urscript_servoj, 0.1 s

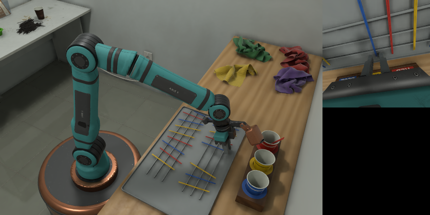R joints -41 5 110 -7 49 20, 589 428 30, 28 12 -95, -41 91 0, 19. Camera 1030 -277 977, -59 46 -67, 61 79 0
servoj([-0.7110, 0.0789, 1.9143, -0.1229, 0.8486, 0.3532])
rq_move(212)

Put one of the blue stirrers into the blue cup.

servoj([-0.7112, 0.0833, 1.9253, -0.1258, 0.8341, 0.3580])
